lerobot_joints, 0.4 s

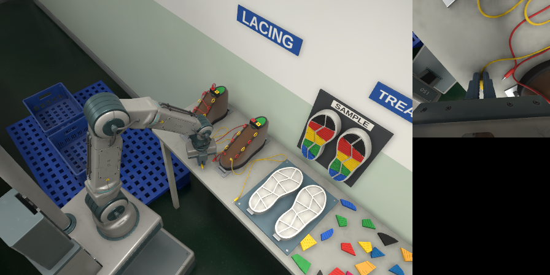R joints 11 11 -11 124 3 46 -73, 419 -136 12, 0 0 -100, 76 -65 0, 7. Torso joints 357. Camera -97 -545 1034, 49 36 -79, 59 -80 0
{"j1.pos": 10.8, "j2.pos": 10.9, "j3.pos": -11.0, "j4.pos": 123.7, "j5.pos": 3.1, "j6.pos": 45.8, "j7.pos": -73.1, "grip.pos": 6, "t1.pos": 357.1}

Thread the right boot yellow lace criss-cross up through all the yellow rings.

{"j1.pos": 3.7, "j2.pos": 6.7, "j3.pos": -12.3, "j4.pos": 119.3, "j5.pos": -9.0, "j6.pos": 55.9, "j7.pos": -49.0, "grip.pos": 0, "t1.pos": 357.2}
